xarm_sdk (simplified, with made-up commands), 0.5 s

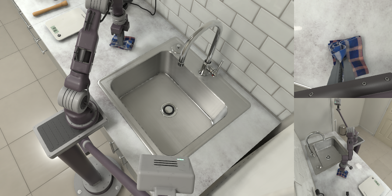R 483 287 193, 1 1 -100, 81 59 1, 7. Camera 63 -467 1094, 31 39 -87, 80 -60 1
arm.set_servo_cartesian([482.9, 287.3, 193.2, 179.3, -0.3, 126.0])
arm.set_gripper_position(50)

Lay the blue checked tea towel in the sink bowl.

arm.set_servo_cartesian([446.3, 271.0, 191.4, 179.9, -0.3, 126.0])
arm.set_gripper_position(32)
